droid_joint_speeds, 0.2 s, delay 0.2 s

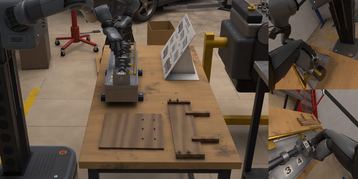R joints 108 40 -103 115 84 -97 154, 520 -60 188, 3 -6 -100, 48 -87 7, 21, tips 16 29 123, 25 68 125, 6 66 125, -13 41 63. L joints 83 66 -80 93 140 -77 -85, 519 148 190, -4 -6 -100, 52 85 -7, 21, tips 16 -28 124, 25 -65 125, 6 -65 124, -13 -41 67. Torso joints 671. Base. Camera 621 -1825 865, -1 89 -45, 100 1 0

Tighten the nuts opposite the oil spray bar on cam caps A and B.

[-0.09, 0.66, -0.29, 0.44, -1.12, 1.02, -1.29, 0.79, 0.000, 0.000, 0.000, 0.000, 0.000, 0.000, 0.000, 0.000, 0.000, 0.000, 0.000, 0.000, 0.36, 0.57, -0.61, 0.93, -0.82, 1.42, 1.92, 0.78, 0.000, 0.000, 0.000, 0.000, 0.000, 0.000, 0.000, 0.000, 0.000, 0.000, 0.000, 0.000, 0.003, 0.001, 0.000, 0.00]
